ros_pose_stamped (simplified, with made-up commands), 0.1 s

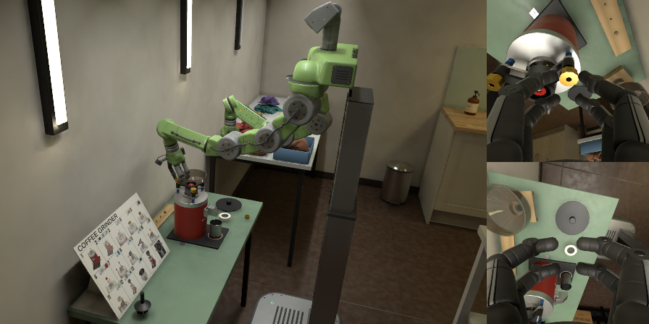R 472 -266 1020, 0 0 -100, -98 -21 0, 20, tips 19 -18 131, 18 18 130, -18 18 130, -18 -18 130. L 598 51 997, -18 -21 -96, 78 -63 0, 26, tips 19 21 146, 18 -21 147, -18 -18 146, -18 18 146. Base. Camera -53 1595 1811, 21 -89 -40, -96 -26 7
right_pose: {position: {x: 0.4720, y: -0.2657, z: 1.0201}, orientation: {x: -0.777, y: 0.629, z: 0.001, w: 0.001}}
right_gripper: {position: 0.0203}
right_thumb: {thumb_x: 0.0187, thumb_y: -0.0183, thumb_z: 0.1306}
right_index: {index_x: 0.0184, index_y: 0.0181, index_z: 0.1304}
right_middle: {middle_x: -0.0184, middle_y: 0.0179, middle_z: 0.1304}
right_ring: {ring_x: -0.0184, ring_y: -0.0181, ring_z: 0.1302}
left_pose: {position: {x: 0.5984, y: 0.0507, z: 0.9969}, orientation: {x: 0.894, y: 0.427, z: -0.126, w: 0.058}}
left_gripper: {position: 0.0257}
left_thumb: {thumb_x: 0.0187, thumb_y: 0.0207, thumb_z: 0.1464}
left_index: {index_x: 0.0184, index_y: -0.0210, index_z: 0.1467}
left_middle: {middle_x: -0.0184, middle_y: -0.0180, middle_z: 0.1459}
left_ring: {ring_x: -0.0184, ring_y: 0.0183, ring_z: 0.1459}
base: {forward: 0.0000, left: 0.0000, turn_left: 0.000}

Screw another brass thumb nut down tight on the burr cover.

right_pose: {position: {x: 0.4721, y: -0.2658, z: 1.0199}, orientation: {x: -0.777, y: 0.629, z: 0.001, w: 0.001}}
right_gripper: {position: 0.0201}
right_thumb: {thumb_x: 0.0187, thumb_y: -0.0184, thumb_z: 0.1306}
right_index: {index_x: 0.0184, index_y: 0.0182, index_z: 0.1303}
right_middle: {middle_x: -0.0184, middle_y: 0.0182, middle_z: 0.1300}
right_ring: {ring_x: -0.0184, ring_y: -0.0182, ring_z: 0.1301}
left_pose: {position: {x: 0.6061, y: 0.0474, z: 0.9961}, orientation: {x: 0.748, y: 0.649, z: -0.105, w: 0.089}}
left_gripper: {position: 0.0255}
left_thumb: {thumb_x: 0.0187, thumb_y: 0.0205, thumb_z: 0.1464}
left_index: {index_x: 0.0184, index_y: -0.0210, index_z: 0.1469}
left_middle: {middle_x: -0.0184, middle_y: -0.0202, middle_z: 0.1466}
left_ring: {ring_x: -0.0184, ring_y: 0.0195, ring_z: 0.1462}
